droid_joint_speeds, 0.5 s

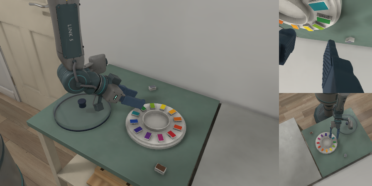R joints 40 50 132 10 -57 1, 441 -388 872, 53 -63 -57, 77 64 1, 47. Torso joints 236. Base. Camera -150 -476 1336, 79 9 -60, 14 -99 4

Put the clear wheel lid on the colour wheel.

[-0.63, -0.05, 0.30, 0.64, -0.18, 0.20, 0.48, 0.000, 0.000, 0.000, 0.000]
